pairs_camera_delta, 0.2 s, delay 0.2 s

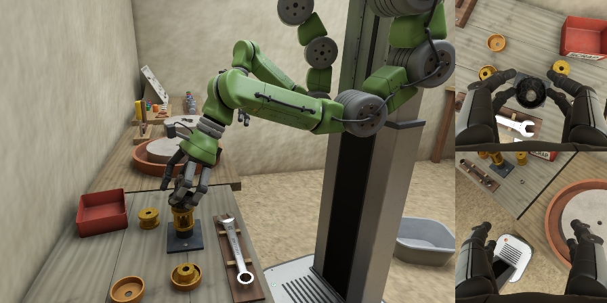R -7 -109 961, -29 94 -16, -78 -13 61, 126, tips 18 -74 147, 18 74 147, -18 74 147, -18 -74 147. L -113 93 626, -47 88 8, -46 -31 83, 49, tips 18 33 146, 18 -32 146, -18 -35 146, -18 35 147. Base. Camera 425, -1 -93 -36

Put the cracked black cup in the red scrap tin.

R: position x=+0 y=+0 z=+0 rotation rx=-0.1 ry=+0.0 rz=+0.0 | L: position x=-1 y=-56 z=-21 rotation rx=+0.1 ry=+0.0 rz=-0.1 grip=+1 thumb thumb_x=+0 thumb_y=+1 thumb_z=+0 index index_x=+0 index_y=-1 index_z=+0 middle middle_x=+0 middle_y=+4 middle_z=+0 ring ring_x=+0 ring_y=-3 ring_z=+0 | base forward=+0 left=+0 turn_left=+0.0
